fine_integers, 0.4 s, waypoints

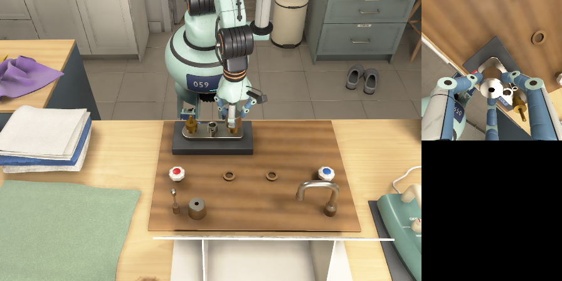R 408 96 972, -2 0 -100, 37 -93 -1, 38, tips 0 -27 145, 23 14 145, -24 14 145. Base. Camera 1221 68 1738, -68 -3 -73, -2 100 -3
40811,9572,97238,-30801,-5948,375,3824,0,-2673,14545,2309,1354,14529,-2416,1386,14522,0,0,0

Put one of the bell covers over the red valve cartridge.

40811,9572,95438,-30852,-5956,269,2355,0,-775,13714,-66,107,13326,47,-3,13278,57,-50,0
